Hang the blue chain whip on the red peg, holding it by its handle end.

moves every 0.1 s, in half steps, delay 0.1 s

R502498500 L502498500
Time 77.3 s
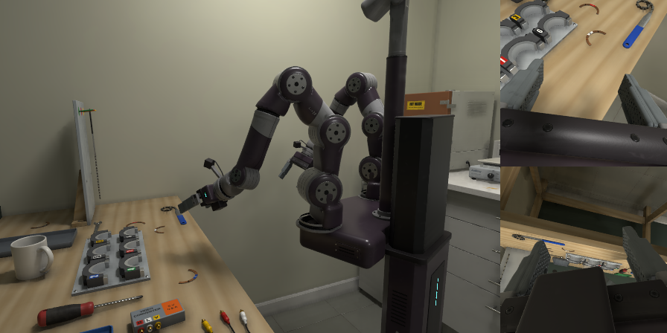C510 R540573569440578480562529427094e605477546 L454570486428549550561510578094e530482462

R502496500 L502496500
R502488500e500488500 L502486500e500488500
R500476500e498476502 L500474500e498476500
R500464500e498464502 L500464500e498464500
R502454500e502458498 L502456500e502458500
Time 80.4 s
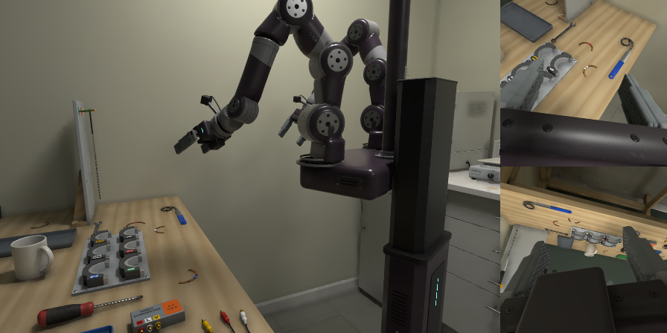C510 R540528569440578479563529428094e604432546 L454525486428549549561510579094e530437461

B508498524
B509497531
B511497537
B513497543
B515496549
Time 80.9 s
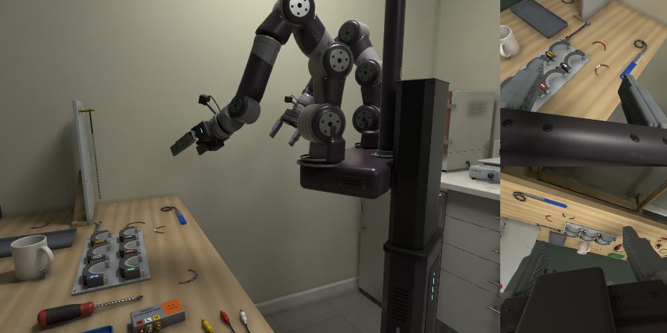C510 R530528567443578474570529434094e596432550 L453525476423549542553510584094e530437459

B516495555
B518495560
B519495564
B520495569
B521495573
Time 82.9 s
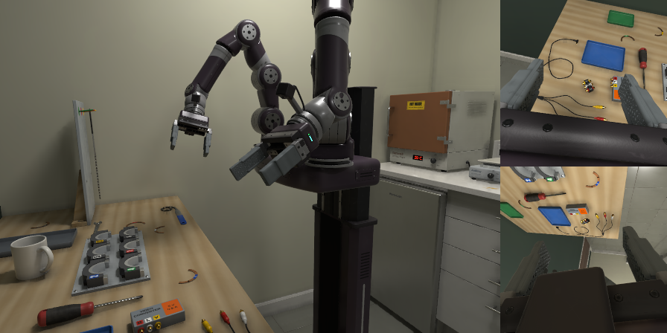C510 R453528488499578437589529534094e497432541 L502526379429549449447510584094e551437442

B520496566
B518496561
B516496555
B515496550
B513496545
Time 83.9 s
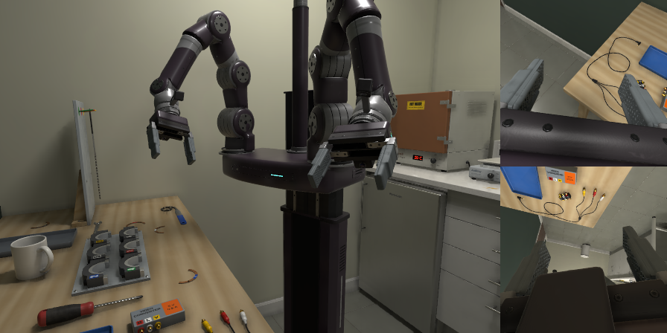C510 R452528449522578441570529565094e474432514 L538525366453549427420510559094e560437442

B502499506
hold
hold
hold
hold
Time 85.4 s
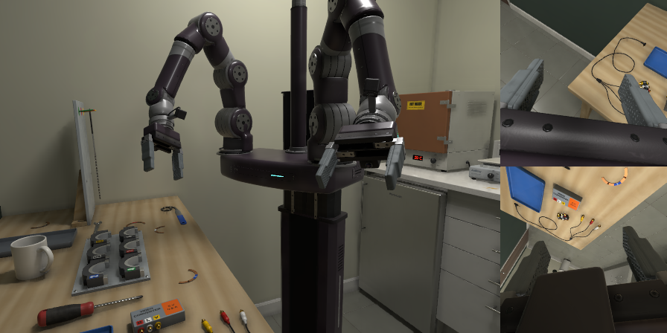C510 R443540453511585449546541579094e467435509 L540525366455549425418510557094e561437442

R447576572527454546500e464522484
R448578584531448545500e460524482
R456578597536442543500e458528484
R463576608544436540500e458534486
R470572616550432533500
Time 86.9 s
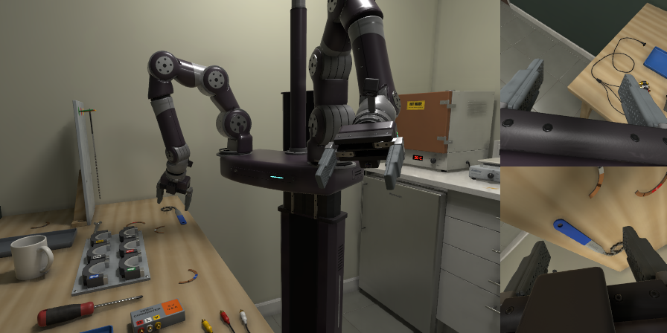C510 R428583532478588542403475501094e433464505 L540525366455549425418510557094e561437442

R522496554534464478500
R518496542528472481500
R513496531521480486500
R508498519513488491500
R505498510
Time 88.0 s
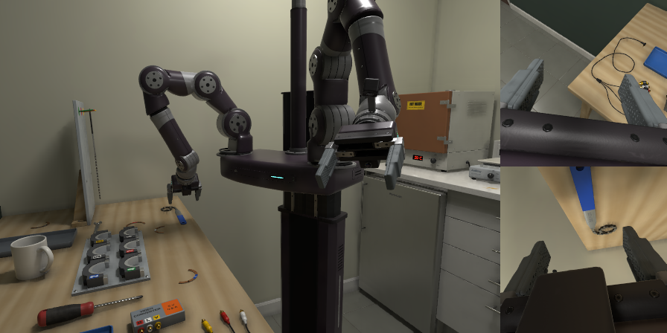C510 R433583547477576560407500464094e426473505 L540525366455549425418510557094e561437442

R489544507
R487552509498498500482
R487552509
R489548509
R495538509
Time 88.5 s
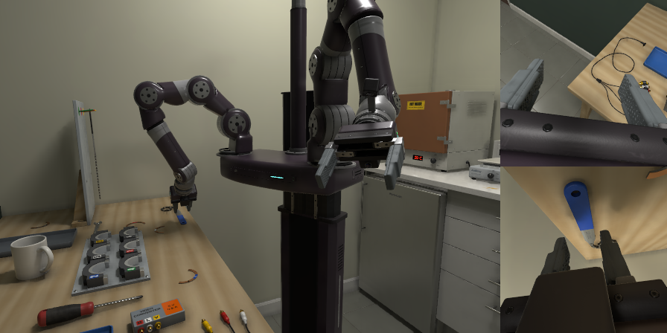C510 R430594549477577560407500464041e420486507 L540525366455549425418510557094e561437442

R499530508
R499520506
R498512502
hold
hold
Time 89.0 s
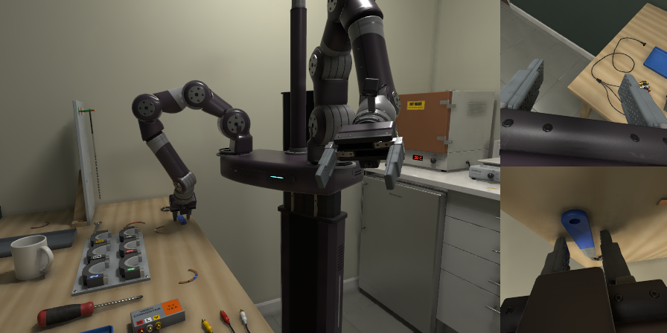C510 R429602551476577560407500463041e418494510 L540525366455549425418510557094e561437442

R502500502500500500460
hold
hold
hold
hold
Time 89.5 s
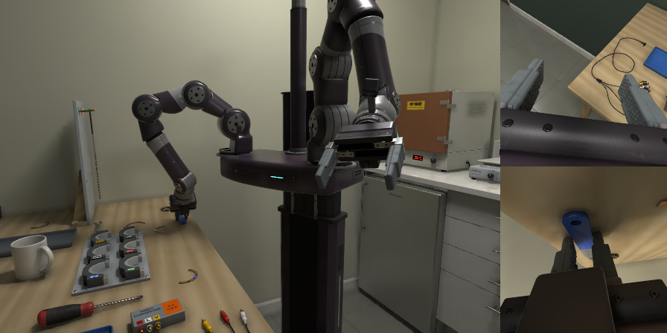C510 R429602550476577560407500463023e418494510 L540525366455549425418510557094e561437442

hold
R496494502496502502500
R492488503491508507500
R486478503485514514500
R482472504482516518500
R480468504478518518500
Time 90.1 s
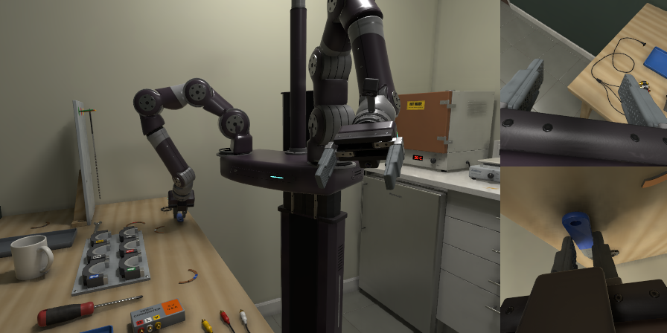C510 R426599551475580555405490470024e418490514 L540525366455549425418510557094e561437442

R478466504476520521500
R479466506476522521500
R481466506476522519500
R481466506474520519500
R484466506474520519500
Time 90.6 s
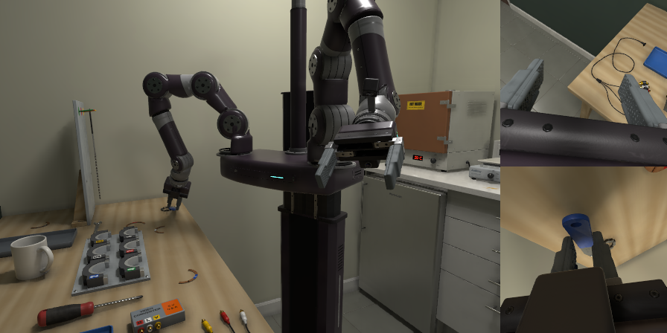C510 R421590552469586541405469493024e423475528 L540525366455549425418510557094e561437442

R487466507474520519500
R487466507472520517500
R487466507472518517500
R488466505471518515500
R491464507471520515500
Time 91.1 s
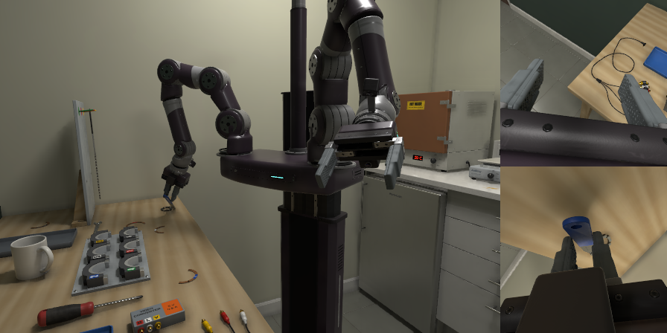C510 R417582554461589525413456520024e433463540 L540525366455549425418510557094e561437442

R493460507471520515500
R493458507471520515500
R493456509469518513500
R493452511469518513500
R491448511469518511500
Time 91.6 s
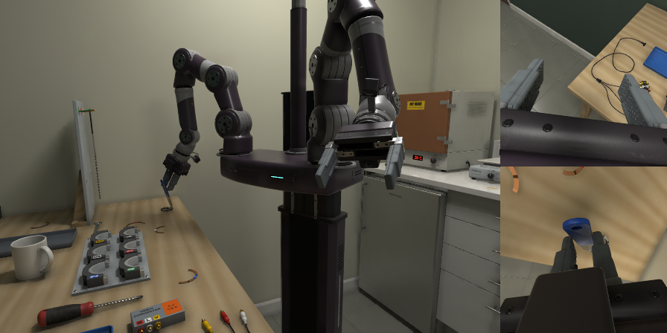C510 R415571556452588508425455548024e446452549 L540525366455549425418510557094e561437442

R489438513471518511500
R487430515475516509500e556454494
R484418518477514508500e562454478
R478408520477514508500e561454472
R476400523479512506500e555458468
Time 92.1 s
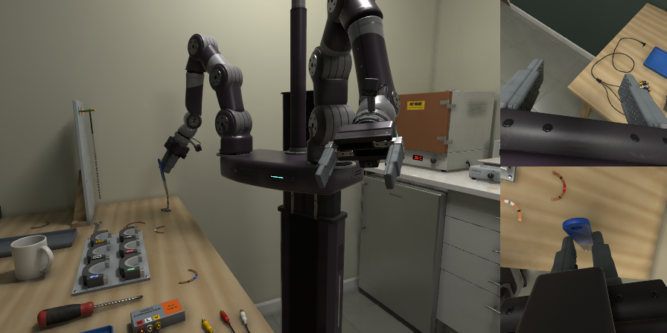C510 R412552561445584495437463569023e460440549 L540525366455549425418511557094e561437442

R474398523480510504500e553466465 Le500502502
R470396523482510504500e547476465
R468398519481512506500
R461404512481512506500
R450412501480510504500
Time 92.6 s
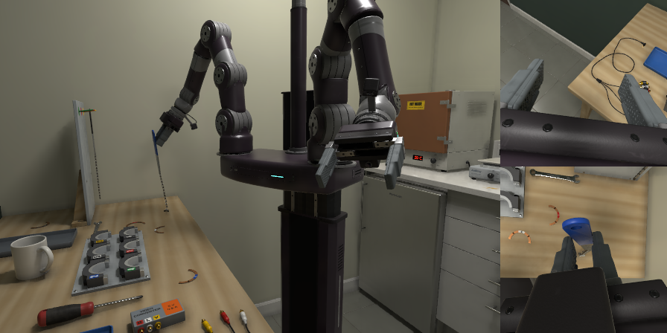C510 R405525566441579486447475581023e473432540 L540525366455549425418510557094e561437442

R440420488480510504500
R432428479480512504500
R423436470480512504500
R418444462480510504500
R415448458481510506500
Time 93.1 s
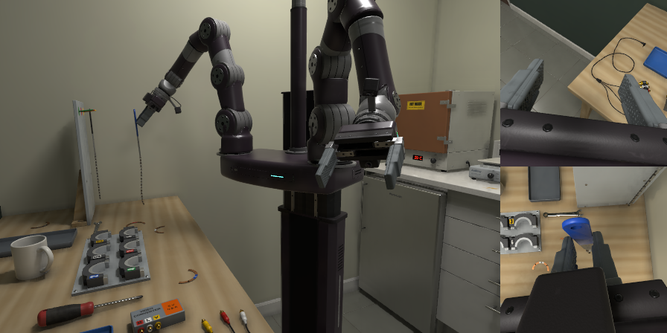C510 R387506562438575479456489589023e472430537 L540525366455549425418510557094e561437442

R421452458481510506500
R438462466484508504500
R457474476490506503500
R479484488
R493492495
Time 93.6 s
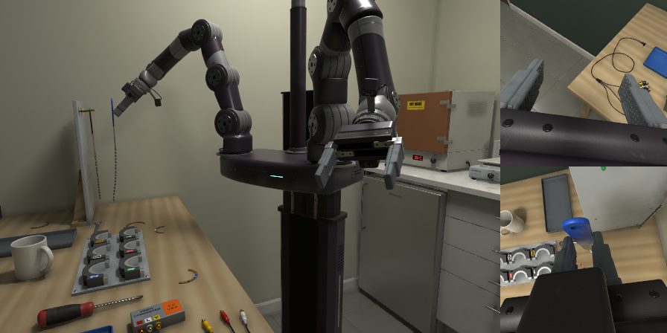C510 R371497553435571474463500593023e465432538 L540525366455549425418510557094e561437442

R502496498498500502500
R502498500
hold
hold
hold
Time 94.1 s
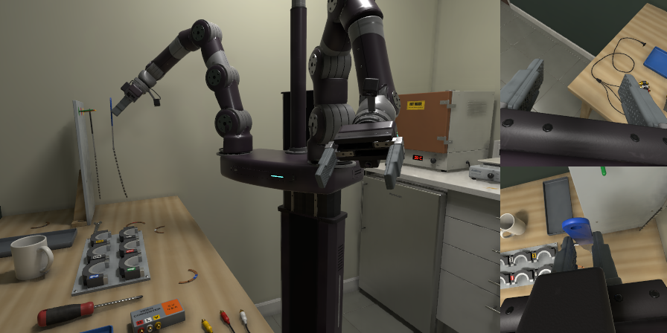C510 R370497553434570473463500593023e465432538 L540525366455549425418510557094e561437442

hold
hold
hold
hold
hold
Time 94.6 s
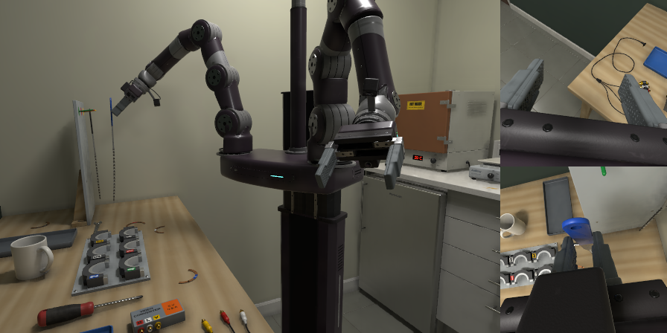C510 R370497553434570473463500593023e465432538 L540525366455549425418510557094e561437442

hold
hold
hold
hold
R491502513
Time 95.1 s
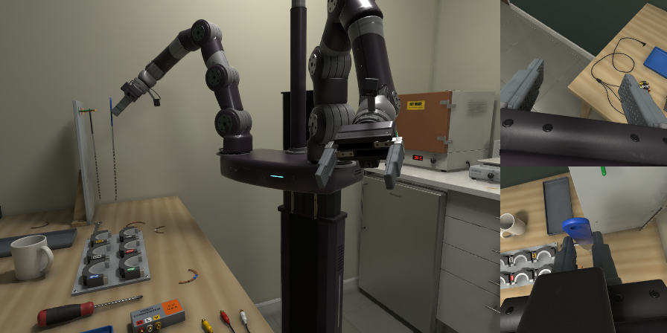C510 R370497553434570473463500593023e465432538 L540525366455549425418510557094e561437442

R479506530
R461512552
R449516568502500500500
R441520576
R439520575502500500500
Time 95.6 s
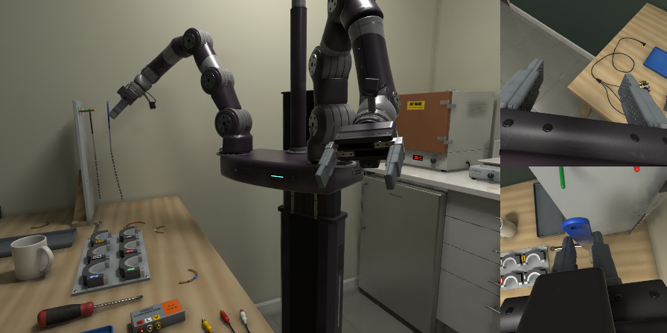C510 R361500565435571473462500593023e456437545 L540525366454549425418510557094e561437442

R446516558
R453510537
R463506512
R467500495
R471498487
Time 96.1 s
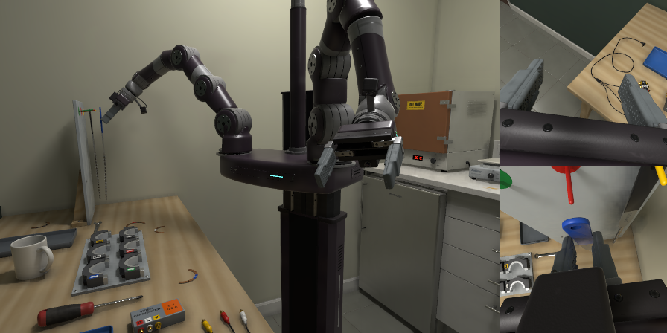C510 R348505576436572473462500593023e443448555 L540525366455549425418511557094e561437442

R473500487
R473500487
R473500487
R475502488
R479504488
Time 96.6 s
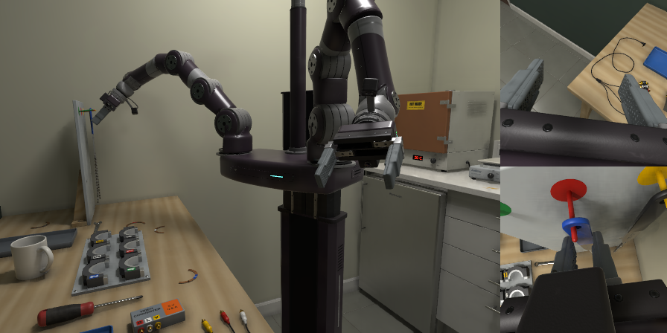C510 R340505573435572474462500593023e437452555 L540525366455549425418511557094e561437442

R487502493
hold
R502498500
hold
hold
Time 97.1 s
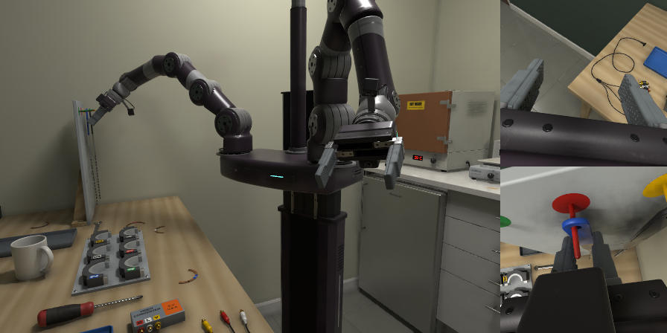C510 R337506572435571474462500593023e435455555 L540525366455549425418510557094e561437442

hold
hold
hold
R502498500500500500528
hold
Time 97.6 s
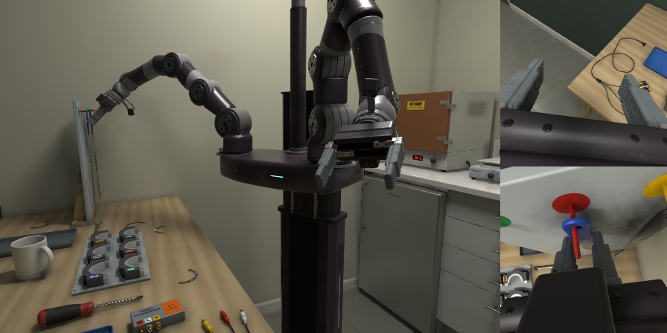C510 R337506572435571474462500593023e435454555 L540525366455549425418511557094e561437442

hold
R504498500
hold
R517494504
R533490511500500500507
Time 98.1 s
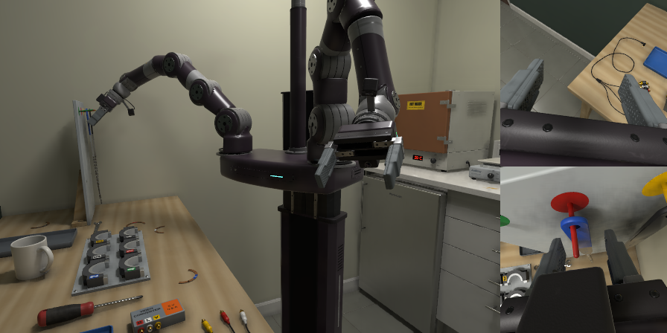C510 R337506572435571474462500593051e435454555 L540525366455549425418511557094e561437442

R558486520
R579480530500500500524
R590476535
R592476535500500498510
R575480529
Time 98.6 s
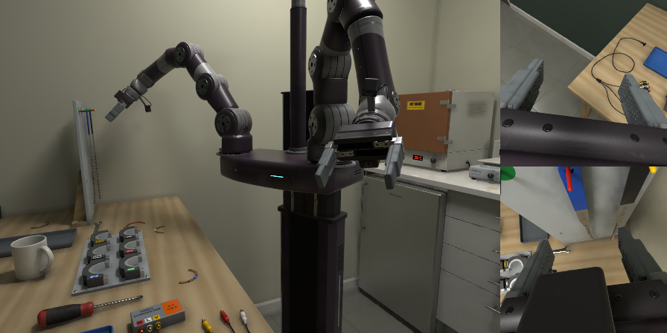C510 R355502579434571474463499593093e446446555 L540525366455549425418511557094e561437442

R552486519
R527494509
R510498503
hold
hold
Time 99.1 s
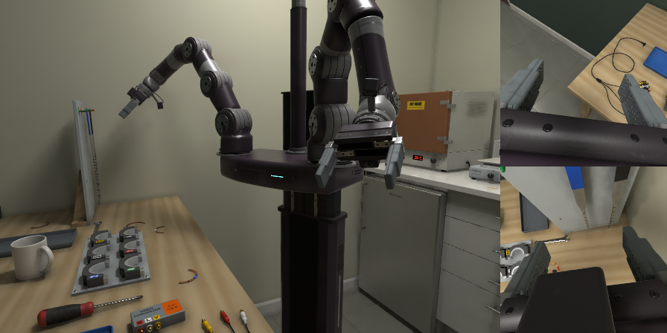C510 R365500583435572474463500593094e453441555 L540525366455549425418511557094e561437442

hold
hold
R502496498
R504496496
hold
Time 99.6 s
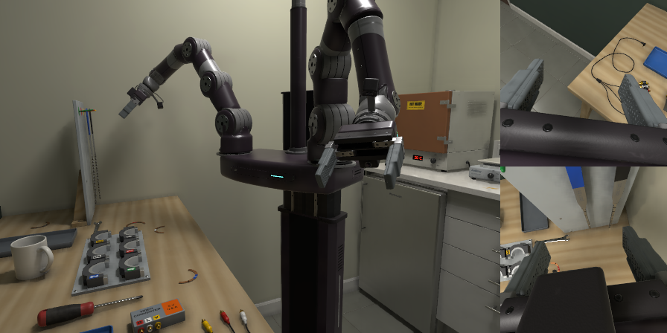C510 R365500583435572474463500593094e453441555 L540525366455549425418511557094e561437442

hold
hold
hold
hold
hold
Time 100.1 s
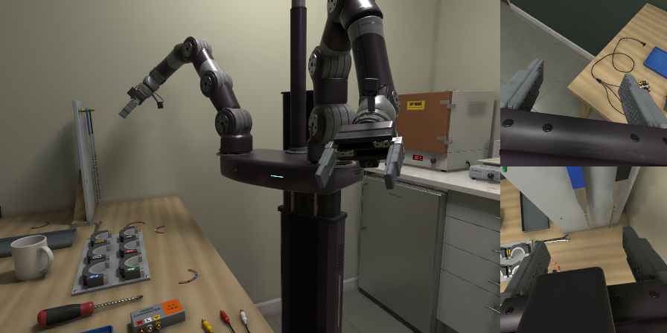C510 R365500583435572474463500593094e453441555 L540525366455549425418511557094e561437442

hold
hold
hold
hold
hold
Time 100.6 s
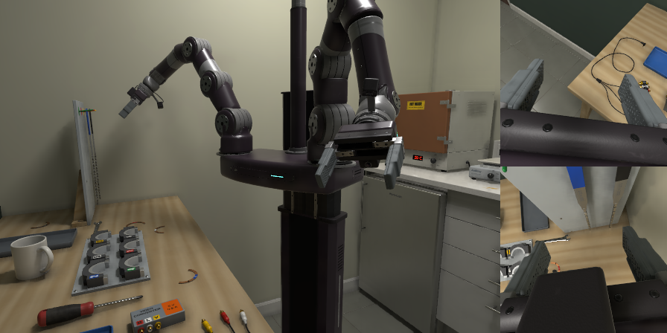C510 R365500583435572474463500593094e453441555 L540525366455549425418510557094e561437442

hold
hold
hold
hold
hold
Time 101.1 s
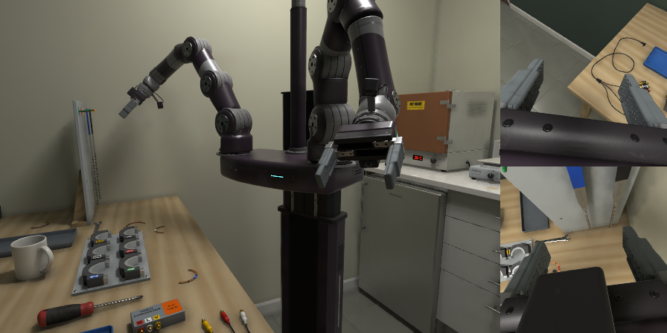C510 R365500583435572474463500593094e453441555 L540525366455549425418511557094e561437442

done
